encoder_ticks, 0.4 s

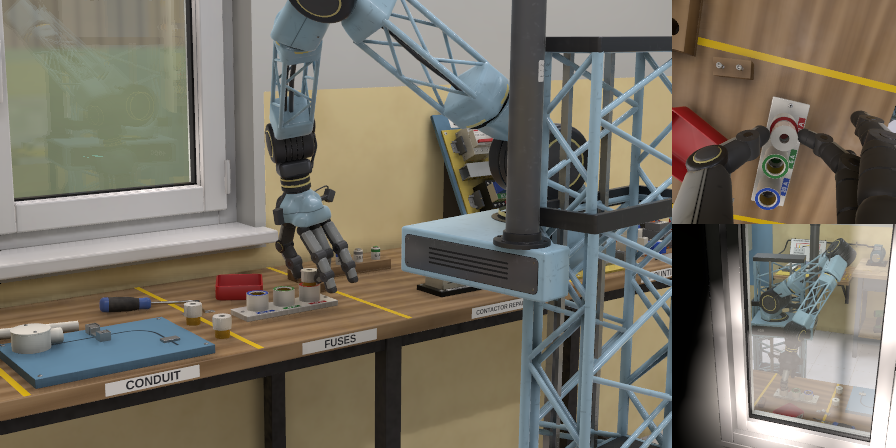R joints -73 49 -63 128 54 42 150, 522 141 73, 0 -17 -99, -100 -3 0, 36, tips 0 -31 176, 30 96 176, 0 28 177, -30 95 176. Torso joints 471. Camera -1004 1473 547, 72 -67 -18, -68 -73 0
1217,2609,1329,3508,2668,2529,3759,36,0,-31,176,30,96,176,0,28,177,-30,95,176,471

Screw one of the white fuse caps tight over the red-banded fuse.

1225,2571,1350,3524,2648,2480,3640,41,0,-33,175,30,115,165,0,32,177,-30,118,163,472
